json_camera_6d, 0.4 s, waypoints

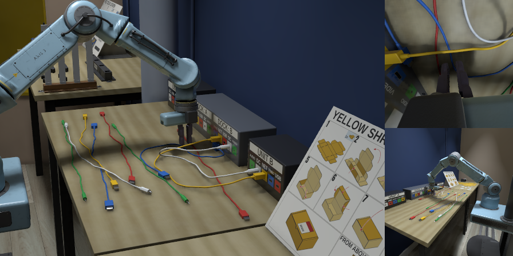R -15 34 1689, 3 97 25, -90 14 -41, 13. Base. Camera 608, 0 -95 -32
{"arm": {"position": [-0.015, 0.034, 1.689], "rotation": [0.435, 0.215, -0.875, -0.900, 0.137, -0.414], "gripper": 0.013}, "base": [0.000, 0.000, 0.000]}

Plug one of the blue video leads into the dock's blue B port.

{"arm": {"position": [-0.014, 0.056, 1.695], "rotation": [0.435, 0.223, -0.873, -0.900, 0.135, -0.414], "gripper": 0.013}, "base": [0.000, 0.000, 0.000]}
